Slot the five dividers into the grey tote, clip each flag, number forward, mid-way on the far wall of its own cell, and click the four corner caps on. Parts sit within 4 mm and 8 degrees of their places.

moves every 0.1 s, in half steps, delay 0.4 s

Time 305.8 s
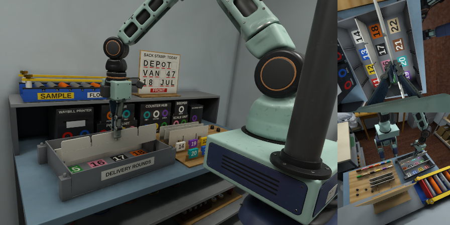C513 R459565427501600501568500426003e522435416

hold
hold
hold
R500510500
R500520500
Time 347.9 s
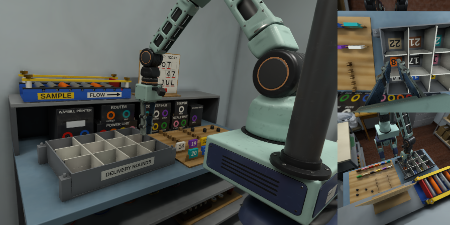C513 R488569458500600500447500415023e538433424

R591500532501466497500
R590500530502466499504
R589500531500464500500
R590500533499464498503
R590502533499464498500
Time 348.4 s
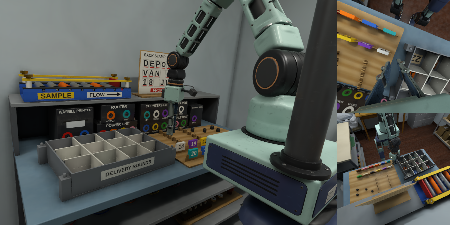C513 R513569467500600500478500402023e554430428

R589500531500464500500
R590500530502464499500e564506504
R590500530502464499503
R590500533499464498500
R590500533499464498500
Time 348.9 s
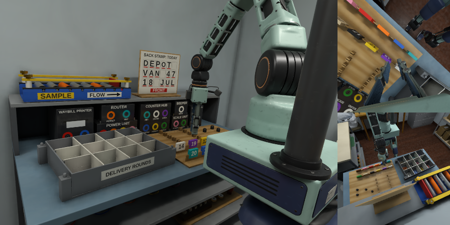C513 R538569475500600500512500401028e571431430

R589500531500466500500
R585504529500466500500
R570516524500472500500
R547530518502480499500
R524534508502490499500
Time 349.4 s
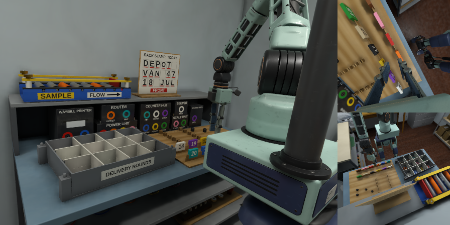C513 R563569484500600500545500411031e588434430

R509530504
R503518501
hold
hold
hold
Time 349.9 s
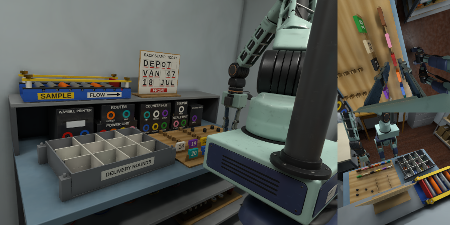C513 R577576489499600500561500421031e596440434

hold
R497512499
R496524498500500500497
R497528499
R500528500
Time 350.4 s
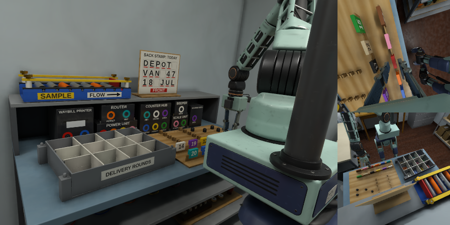C513 R577577489500600500561500421031e596440434

R500524500
R500520500
R500512500
hold
hold
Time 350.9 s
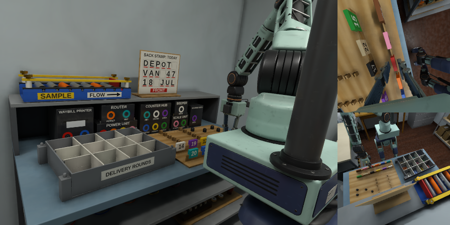C513 R576584489500600500561500421028e596444438

hold
R500500500500500500472
hold
hold
hold
hold
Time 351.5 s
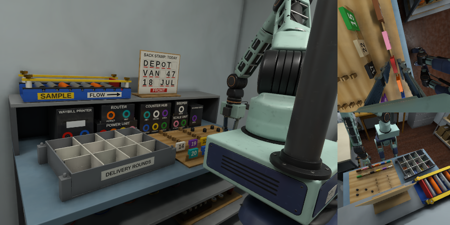C513 R576586489500600500561500421025e595445439

hold
hold
hold
R498480501
R497456499
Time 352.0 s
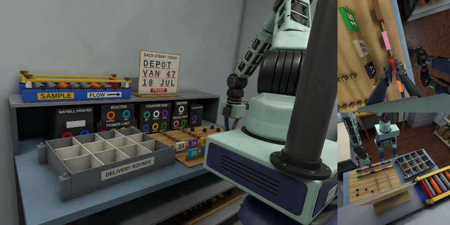C513 R576586488500600500561500421011e595445439

R492432498
R484422494
R454432484
R424452477
R403474474499498498500
R398492470
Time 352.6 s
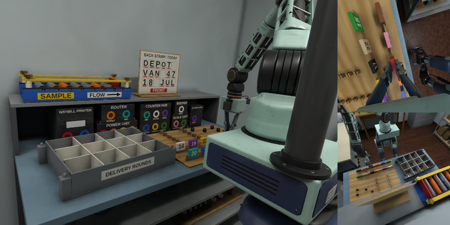C513 R575574488500600501561501421011e594437431

R397500468498498501500
R395502470
R395502470e454502510
R395500470501498502500e454504510
R396500471
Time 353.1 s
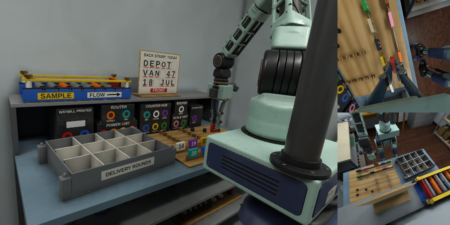C513 R552565481501600500562500421011e581431429

R396500471
R395500470498498501500
R398500470
R395500470
R395500470501498502500
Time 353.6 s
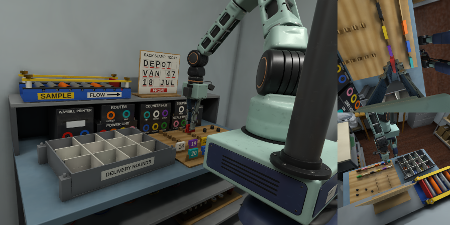C513 R523566473500600500563500422011e566432432

R395500470
R398500470
R398500470
R395500470498498501500
R395500470
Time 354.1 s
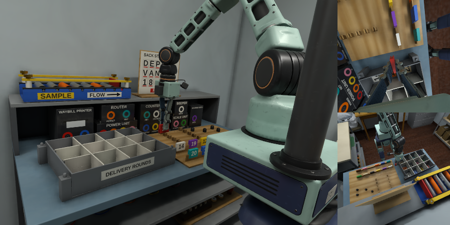C513 R494566465500600500564500423011e549436434

R395498470501498502500
R395498470
R395500470501498502500
R397502468
R398500470499498503500
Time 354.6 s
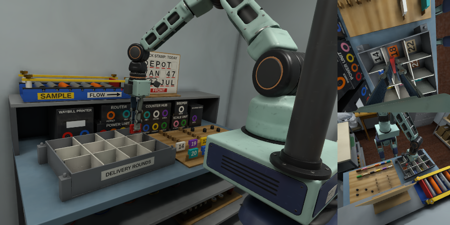C513 R465566456501600499565499424011e531444434

R398498470
R395500470501498502500
R395500470
R396500471501498502500
R405500473
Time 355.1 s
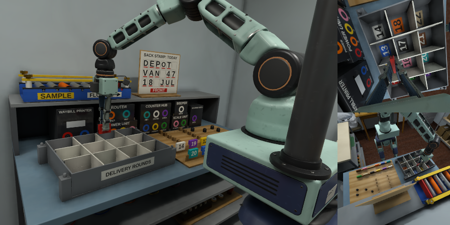C513 R437566448500600499566499425011e511457430

R419504478
R446512487
R472520494
R490514499
hold
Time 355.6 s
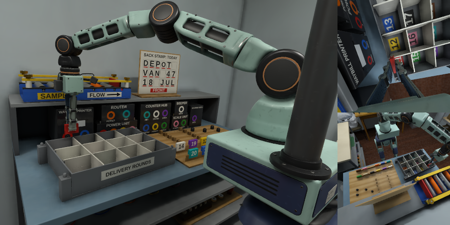C513 R410566440501600499567499426011e491480418

hold
R501500502
hold
hold
hold
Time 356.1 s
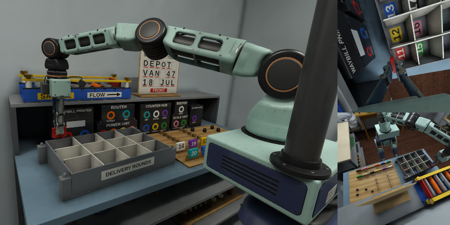C513 R404569438500600500567500426011e488486415

R499506503
R500512504
R500514504
R499512503
R500514500
R499518498
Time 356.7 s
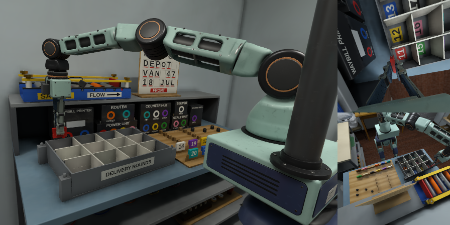C513 R404571439500600500567500426011e488487416

R500520500
R500526500500498500500
R500526500
hold
hold
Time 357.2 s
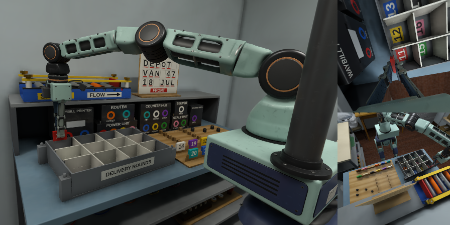C513 R404573439500600500567500426011e488488416

R500536500
R500548500
R500542500
hold
hold
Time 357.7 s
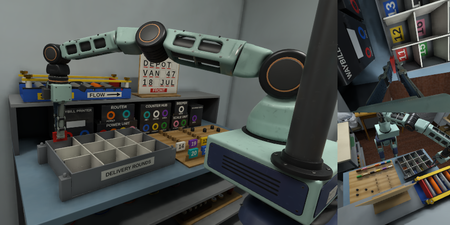C513 R404575439499600500567500426011e488489416

R500518500
R500504500499500498516
R500502500
R500500500
hold
hold
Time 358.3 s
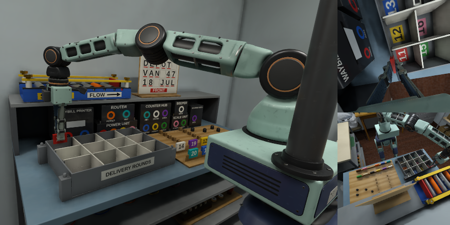C513 R404576439500600500567500426011e488489416

hold
R500480500
R504458502
R525450510e529442527
R551454520
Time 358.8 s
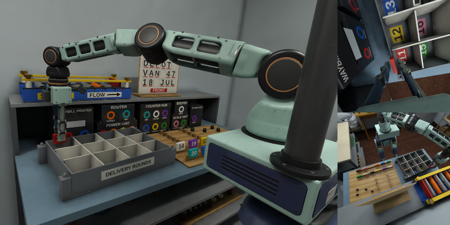C513 R404576439500600499567500426027e488489416

R576470530500502500500
R594490535
R602500537499502498500
R605502538499502498500
R602502537499502498500
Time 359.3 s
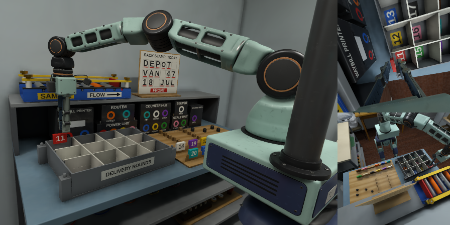C513 R412565442499600500567500426027e498471424

R602502537
R602502537499502498500e571460526
R603500539499502498503
R602500537499502498500
R600500538
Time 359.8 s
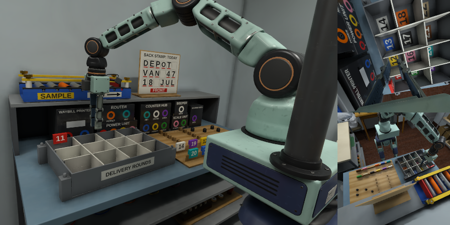C513 R439565452499600500566501425027e518453433

R599500536
R603500539499502498500
R602502537
R600502538499502498500
R597500538
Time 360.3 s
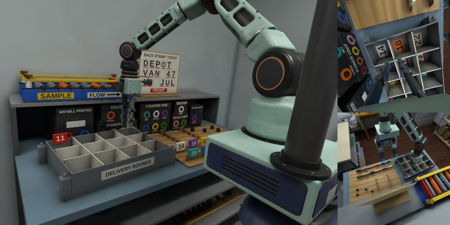C513 R467565463499600500565501424030e537443436

R600500538501502497500
R602500537
R602500537500502500500
R602500537500502500500e563494502
R600500538
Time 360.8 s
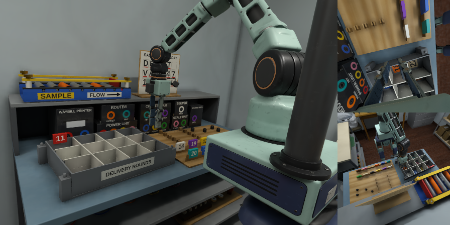C513 R495565473499600500564500423030e554438436

R600502538499502498500
R600502538
R599506536
R594516535502502499500
R571536526
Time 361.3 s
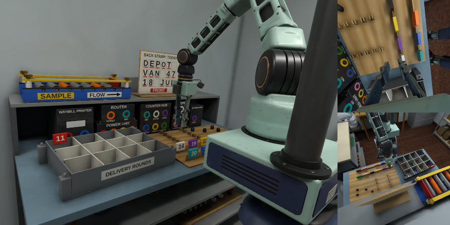C513 R524565483499600500562500422030e571436436

R547550518
R524550511
R508536505
R500518500
hold
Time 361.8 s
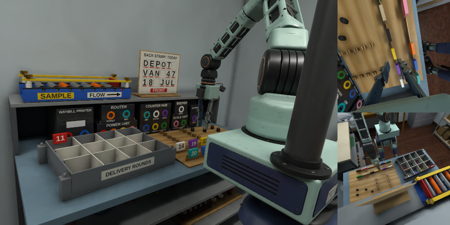C513 R547571492499600500561500421030e582440439

hold
hold
hold
R500512500
R500524500500502500500
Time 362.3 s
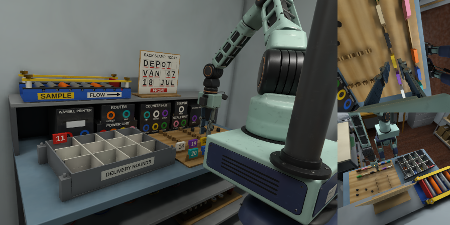C513 R549577493500600500561500421030e582443441

R500528500
R500528500499500498497
R500524500
R500520500500500500500
hold
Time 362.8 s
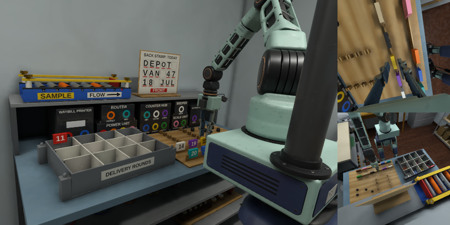C513 R549581493500600500561500420030e581445443

R500504500
R500500500
hold
hold
hold
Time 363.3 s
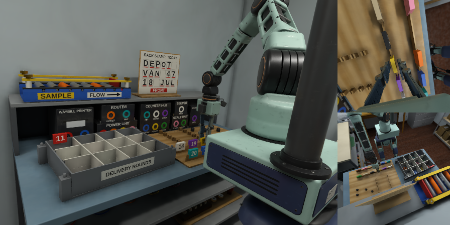C513 R549586493500600500561500421027e580448446

R500500500500500500473
hold
hold
hold
hold
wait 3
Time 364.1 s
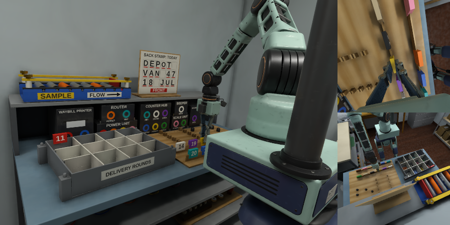C513 R549586493500600500561500421011e580448446

R500480500
R500456500
R499432498
R493418497
R471416492
R443426484
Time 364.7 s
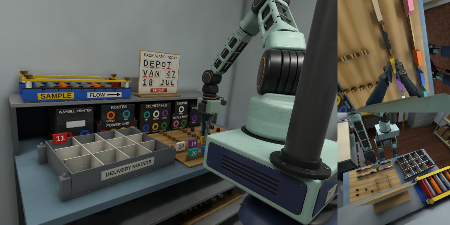C513 R549581493500600500561500420011e581445443

R418456476500498500500
R402484470e460496500
R397498468498498501500e456506509
R395500470498498501500
R395500470
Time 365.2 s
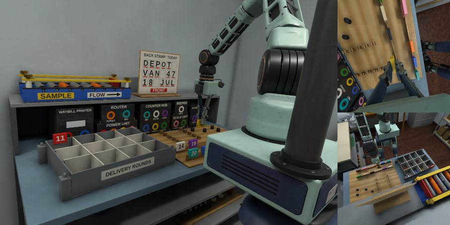C513 R538561489500600500561500421011e576434434

R397500468501498502500
R395500470501496502500
R395500470
R394500468498498501500
R396500467
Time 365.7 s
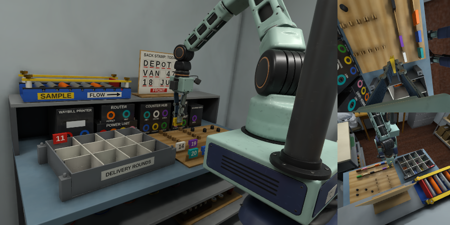C513 R509561481500600500562500422011e562436436

R397500468501498502500
R398500470501498502500
R397500468
R398500470499498503500
R395500470501496502500
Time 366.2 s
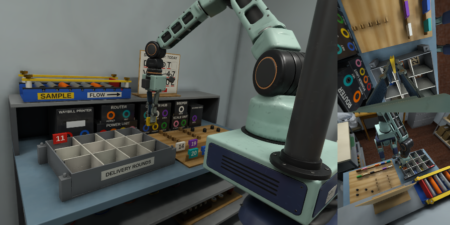C513 R477561471500600500564500423011e544441437

R395500470
R394500468500498500500
R394498468e431554489
R397500468499498503500
R400504469
